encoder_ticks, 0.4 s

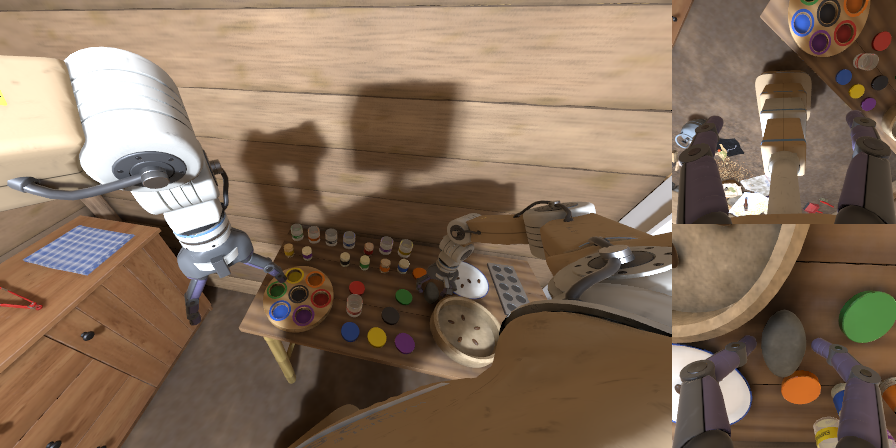R joints 38 65 -77 65 -49 -3 40, 270 -564 33, 0 0 -100, 70 72 0, 58, tips 0 -37 146, 0 37 147. L joints 120 -14 -103 78 -76 32 -88, 347 -16 391, 0 0 -100, 0 -100 0, 126, tips 0 75 146, 0 -74 147. Torso joints 668. Base. Head -32 42. Camera 86 -49 745, 63 -39 -67, -53 -85 0
2484,2792,1168,2785,1487,2011,2501,58,0,-37,146,0,37,147,3408,1889,875,2931,1183,2414,1049,126,0,75,146,0,-74,147,668,0,0,2048,1685,2525

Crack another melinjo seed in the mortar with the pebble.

2484,2792,1168,2785,1487,2011,2501,42,0,-29,146,0,29,147,3408,1889,875,2931,1183,2414,1049,126,0,75,146,0,-74,147,668,0,0,2048,1685,2525
